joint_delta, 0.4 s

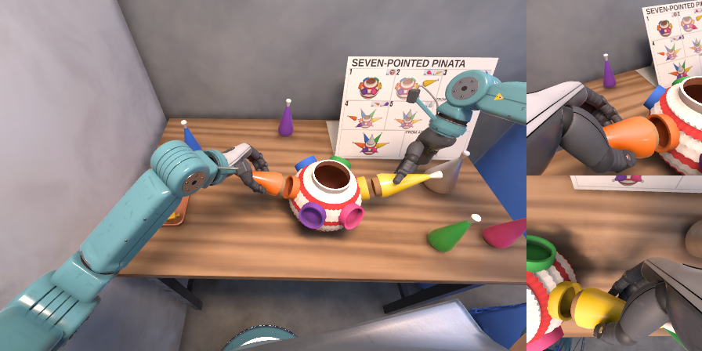R joints 84 72 -92 85 -71 86 -115, 388 -382 136, -51 71 -49, 26 -41 -87, 37, tips 14 19 124, 21 73 125, 4 69 125. L joints 40 12 -49 107 29 -70 58, 458 -78 141, -14 -55 -82, -97 23 1, 38, tips 14 -15 124, 21 -69 125, 4 -66 125. Torso joints 322. Base. Camera 137 -15 570, 60 -12 -79, -20 -98 0

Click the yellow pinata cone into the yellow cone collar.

R499497500499499498502485t503527493i500482495m500490497 L493498499502488508505485t503480497i499512496m501506498 B500500500
